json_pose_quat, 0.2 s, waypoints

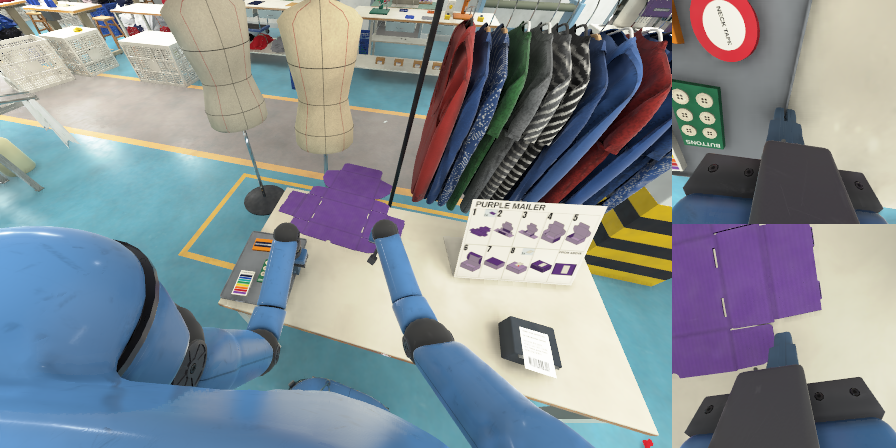R 669 35 58, 47 0 -88, -1 -100 0, 0. L 468 313 17, 1 0 -100, 15 -99 0, 3. Camera 102 26 833, 59 21 -78, 33 -94 0
{"right": {"position": [0.669, 0.035, 0.058], "rotation": [0.001, -0.970, 0.004, -0.241], "gripper": 0.000}, "left": {"position": [0.468, 0.313, 0.017], "rotation": [0.002, 0.997, 0.077, 0.003], "gripper": 0.003}}

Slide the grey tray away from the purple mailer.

{"left": {"position": [0.470, 0.328, 0.018], "rotation": [0.002, 0.996, 0.092, 0.003], "gripper": 0.000}}
